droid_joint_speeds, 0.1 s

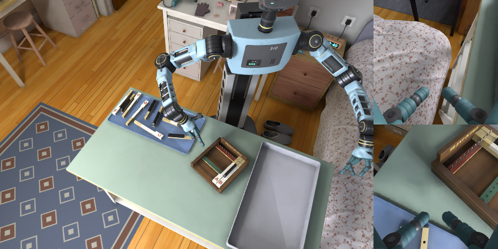R joints -30 57 24 113 98 -82 10, 354 -323 100, 10 62 -78, 99 -9 6, 112, tips 19 -88 118, 19 88 118, -19 17 131, -19 -17 131. L joints 38 51 -35 79 -121 48 -90, 663 366 125, 70 -15 -69, -20 -98 1, 112, tips 19 88 119, 19 -88 119, -19 -17 132, -19 17 131. Torso joints 736. Base. Camera 1060 -457 1254, -55 5 -83, 9 100 0

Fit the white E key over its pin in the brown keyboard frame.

[-0.62, -0.76, 0.84, 0.07, 0.05, -0.18, -0.09, 0.00, 0.000, 0.000, 0.000, 0.000, 0.000, 0.000, 0.000, 0.000, 0.000, 0.000, 0.000, 0.000, 0.01, -0.01, 0.00, -0.01, 0.00, 0.00, -0.01, 0.00, 0.000, 0.000, 0.000, 0.000, 0.000, 0.000, 0.000, 0.000, 0.000, 0.000, 0.000, 0.000, 0.000, 0.000, 0.000, 0.00]
